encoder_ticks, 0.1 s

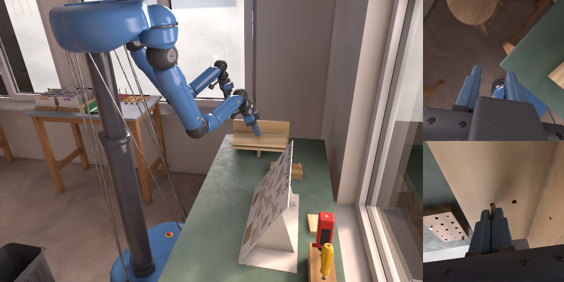R joints -23 16 90 -18 -91 57, 575 -84 936, 35 -19 -92, 59 80 5, 6. L joints 5 22 96 0 -106 -15, 592 261 1004, 21 2 -98, -17 -98 -5, 36. Torso joints 765. Base. Camera -235 -1308 1648, 36 81 -46, 90 -43 -6
1789,2232,3067,1841,1017,2697,6,2105,2297,3141,2048,844,1878,36,765,0,0,2048

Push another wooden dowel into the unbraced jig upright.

1790,2230,3057,1841,1028,2701,0,2105,2297,3140,2048,844,1878,36,765,0,0,2048
